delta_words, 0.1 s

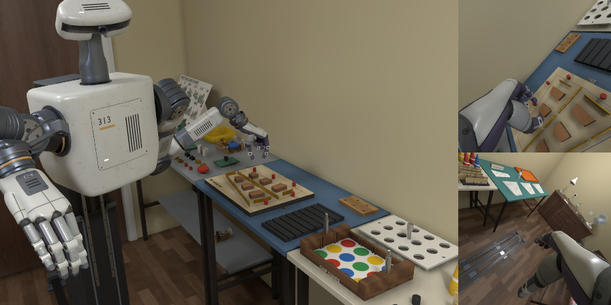R -290 382 634, 0 100 0, 76 0 -65, 96, tips 15 -12 123, 21 106 124, 4 106 125, -13 107 122, -28 104 102. L 81 601 1624, 0 100 0, -97 0 -23, 17, tips 15 -24 124, 16 -69 125, 6 -43 74, -10 -40 66, -21 -39 59. Base. Camera 751, -2 34 94, 100 5 0

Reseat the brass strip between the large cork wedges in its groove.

R right 0 L left 6 up 3 away 12 cw 11 close 1t500500500i500500500m500500500r500500500l500500500 B500500500
